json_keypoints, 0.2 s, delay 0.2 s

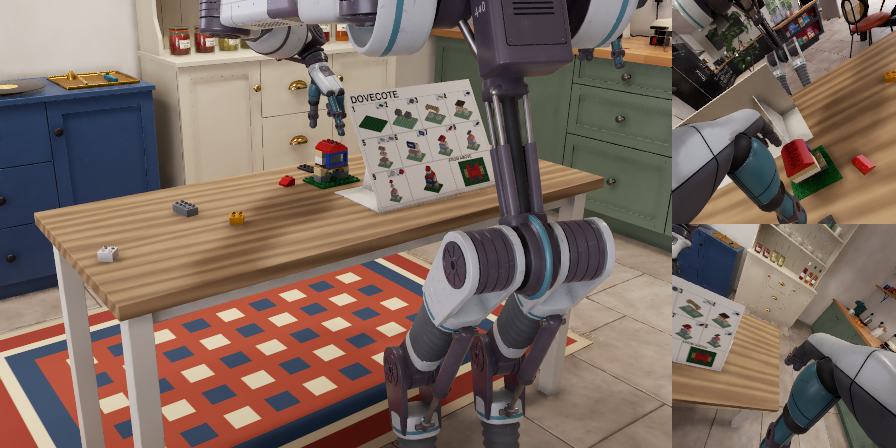R 405 -489 352, 0 0 -100, 100 0 0, 119, tips 21 -14 152, 30 130 154, 6 130 155. L 723 123 147, -1 -1 -100, 92 39 -1, 72, tips 22 5 154, 22 -120 155, 9 -55 93. Base. Camera -1159 608 594, 90 -25 -35, -26 -97 0
{"right": {"points": [404.7, -489.0, 472.3, 335.6, -489.3, 352.0, 474.6, -489.2, 352.5], "thumb": [21.3, -13.6, 151.9], "index": [30.0, 129.6, 153.6], "middle": [5.7, 130.3, 154.5]}, "left": {"points": [724.4, 124.0, 267.1, 765.3, 141.3, 146.5, 680.4, 104.9, 147.8], "thumb": [21.6, 5.3, 153.8], "index": [21.7, -120.3, 154.9], "middle": [8.7, -54.7, 92.9]}, "base": [0.0, 0.0, 0.000]}

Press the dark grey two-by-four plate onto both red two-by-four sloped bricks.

{"right": {"points": [405.2, -489.2, 471.9, 336.0, -489.4, 351.7, 475.0, -489.4, 352.1]}, "left": {"points": [798.5, 155.7, 217.7, 829.8, 171.1, 97.6, 766.6, 139.5, 97.9], "thumb": [21.7, -10.0, 153.3], "index": [21.8, -104.2, 152.9], "middle": [8.7, -54.8, 92.2]}, "base": [0.1, 0.1, 0.000]}
